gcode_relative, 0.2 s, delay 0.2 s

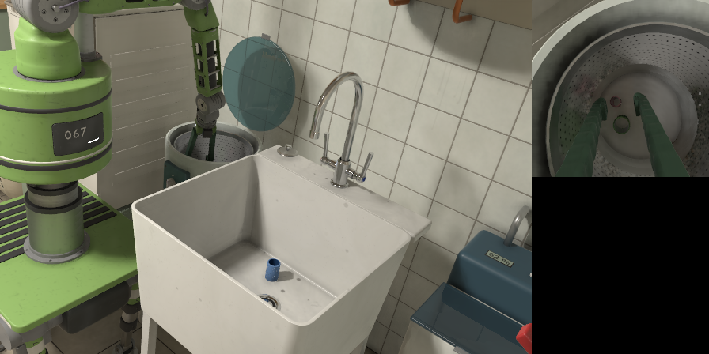R 50 583 139, -30 19 -93, 53 85 0, 60. Camera 1309 -669 1103, -52 70 -49, 75 65 13

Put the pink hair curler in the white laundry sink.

G91 G1 X-6.0 Y-3.5 Z-21.6 A-0.5 B0.0 C0.3 S51.9
